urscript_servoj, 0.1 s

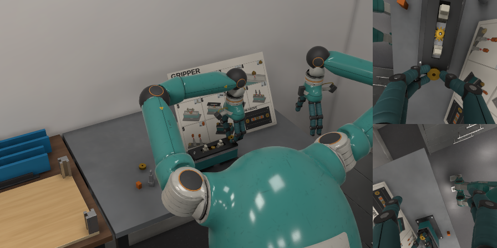R joints 101 109 -38 131 124 -103 -114, 337 -313 187, -1 0 -100, -98 18 1, 126, tips 0 -75 146, 12 74 147, -12 74 147. L joints 135 31 -82 89 -73 87 100, 448 -86 100, 0 1 -100, 98 22 0, 16, tips 0 17 145, 12 -17 147, -12 -16 146. Torso joints 345. Base. Camera -696 543 1060, 76 -30 -57, -37 -93 0
servoj([1.7572, 1.9032, -0.6599, 2.2800, 2.1603, -1.7937, -1.9886]) # right
rq_move(0) # right
set_thumb([0.000, -0.075, 0.146]) # right
set_index([0.012, 0.074, 0.147]) # right
set_middle([-0.012, 0.074, 0.147]) # right
servoj([2.3618, 0.5353, -1.4327, 1.5596, -1.2744, 1.5172, 1.7428]) # left
rq_move(222) # left
set_thumb([0.000, 0.017, 0.145]) # left
set_index([0.012, -0.017, 0.147]) # left
set_middle([-0.012, -0.016, 0.146]) # left
set_torso([0.345])
set_base([0.000, 0.000, 0.0000])

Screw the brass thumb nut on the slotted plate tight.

servoj([2.3270, 0.5288, -1.3837, 1.5647, -1.3126, 1.5534, 1.2451]) # left
rq_move(252) # left
set_thumb([0.000, 0.001, 0.138]) # left
set_index([0.012, -0.005, 0.142]) # left
set_middle([-0.012, -0.005, 0.142]) # left
set_base([0.000, 0.000, -0.0001])
